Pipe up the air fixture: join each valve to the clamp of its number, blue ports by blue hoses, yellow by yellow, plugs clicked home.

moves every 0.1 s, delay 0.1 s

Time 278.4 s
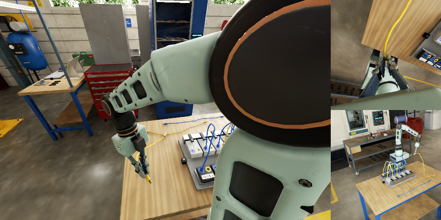C534 R479612315519597487560499580008e522506270 E488533

R498498500
hold
hold
hold
B500499500
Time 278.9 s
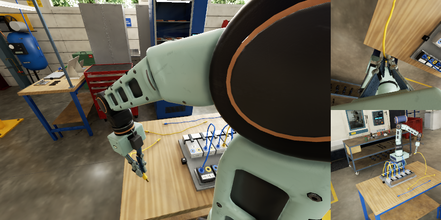C534 R478611315519597487559500581008e522506270 E488533

B500497500
B499493500
B498489500
B498485500
B498482500
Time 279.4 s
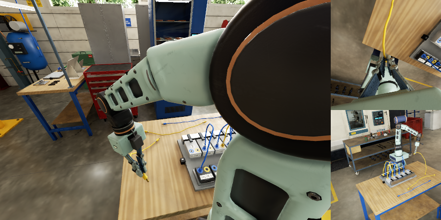C534 R478612315519597486559500581008e523506270 E488533

B497480500
B497477500
B497474500
B496471500
B496469500
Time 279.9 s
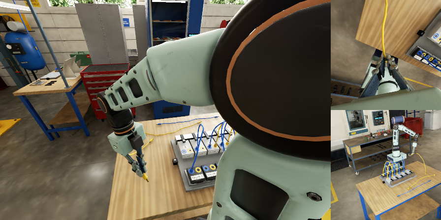C534 R478612315519597486559500581008e524506270 E488533

B496467500
B496466500
B495464500
B495463500
B495462500
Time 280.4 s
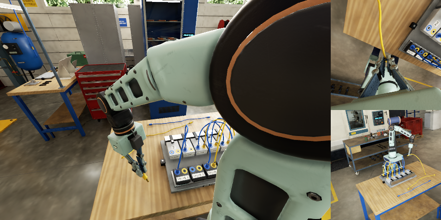C534 R478612315519597486559500581008e524506270 E488533

B495462500
B495461500
B495461500
B495461500
B495462500
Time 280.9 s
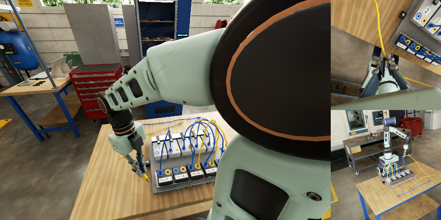C534 R478612315519597486559500581008e522506270 E488533

B495464500
B495465500
B496467500
B496469500
B496471500
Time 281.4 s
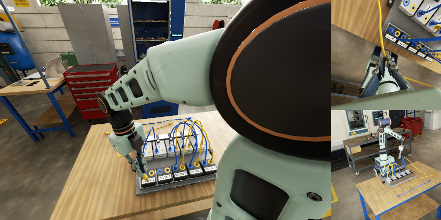C534 R478611315519597487559500581008e522506270 E488533

B496473500
B497476500
B497479500
B498482500
B498485500
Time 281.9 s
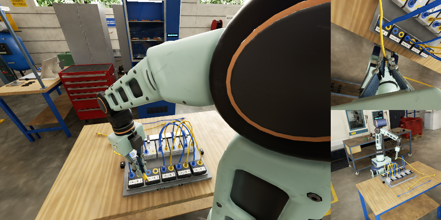C534 R478612315519597486559500581008e523506270 E488533

B499488500
B499491500
B499495500
hold
hold
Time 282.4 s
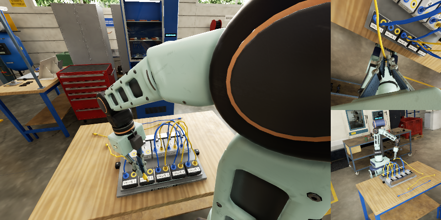C534 R478612315519597486559500581008e522506270 E488533

hold
hold
hold
R499494506500499500500
R497485513500496500500
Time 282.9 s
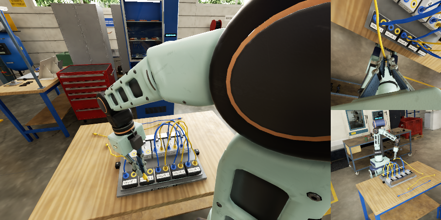C534 R478611315519597487559500581008e522506271 E488533

R493472520499488499500
R488460524499481498500
R486454526500475499500
R486454526500471500500
R487458530501471503500
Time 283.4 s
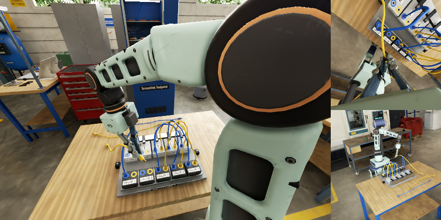C534 R473595326523597491535500594008e523507278 E488533

R488465537501471507500
R493478546500473513500e511504517
R496492552499476518500e518507523
R500507554497479521500e525510529
R503519549496480522500e530516536
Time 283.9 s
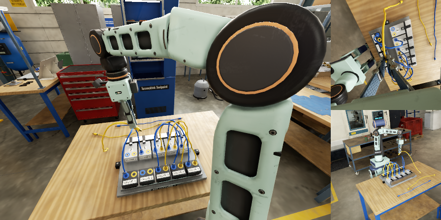C534 R468579348507600500484501599008e528510289 E488533

R506528542494480522500e535523542
R508534533492479520500
R509539526491478518500
R509541519491477515500
R509542512490475513500
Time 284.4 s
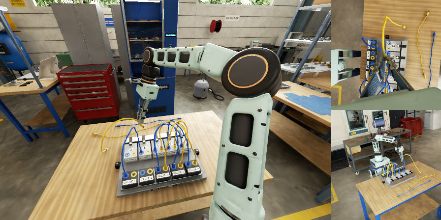C534 R471594369472594481447501585008e545525313 E488533

R509543508490474511500
R508547505489474509500
R507549501489475507500
R505550496490477506500
R503545494492481504500
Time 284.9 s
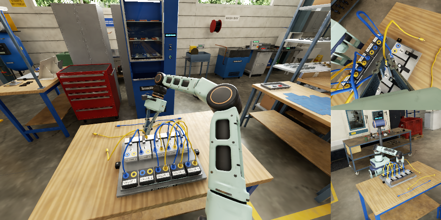C534 R476618373470580448414500550008e546554338 E488533

R501533493496489502500
R499521495499496500500
R500509497
R500503500
hold
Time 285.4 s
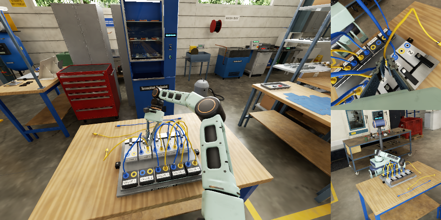C534 R477634371478574437406500534008e541567344 E488533

hold
hold
R500505501499500502500
R500510502498500504500
R500510502
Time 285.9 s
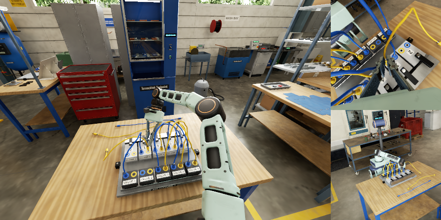C534 R477636371476574437406499534008e542569345 E488533

R500506501
R499504500
R500504500
R500504500500500501500
R500505500
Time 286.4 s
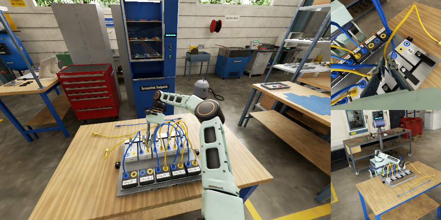C534 R477638372475573436406497534008e542571346 E488533

R500504500
hold
hold
hold
R500504500
R500507500
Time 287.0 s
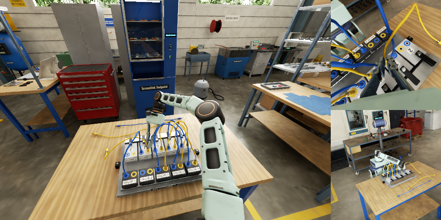C534 R477639372474572436406496534008e542571346 E488533

R500509500
R500510500
R500512500
R500513500
hold
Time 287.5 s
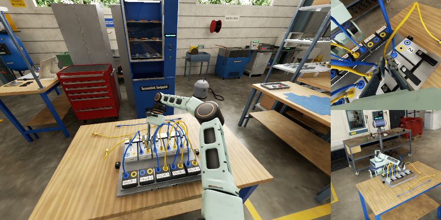C534 R477641372474572435406496534008e542573346 E488533

hold
R500506500
R500503500
R500500500
R500499500
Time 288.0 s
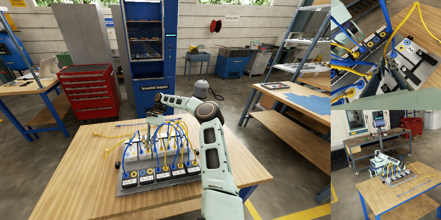C534 R477641372474572436406496534008e542573346 E488533

R500498500
hold
hold
R500499500500500500512
R500500500
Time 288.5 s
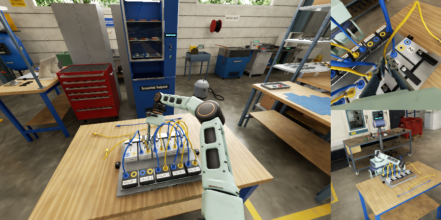C534 R477641372474573436406497534009e542572346 E488533

hold
hold
hold
hold
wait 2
R502495506
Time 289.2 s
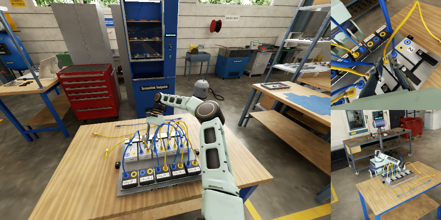C534 R477641372474573436406497534021e542572346 E488533

R505488513500500499500
R508479523500501498500
R509472530501504498500
R505475524505513496500
R498482514509521494500e525470487
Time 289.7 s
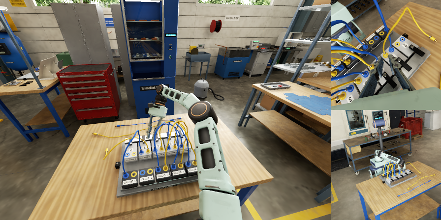C534 R480631382473574439408498539021e536572347 E488533

R493486507510525493500
R490488506509527493500
R488485510506527495500
R488482515504528497500
R491484517501528500500
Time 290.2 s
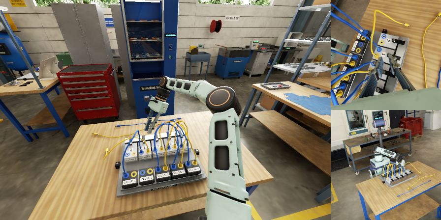C534 R475622389459586470441500581021e548551336 E488533

R495487516500527501500
R496489514500526500500
R495491511501522498500
R495492510501514497500
R495492510501507498500
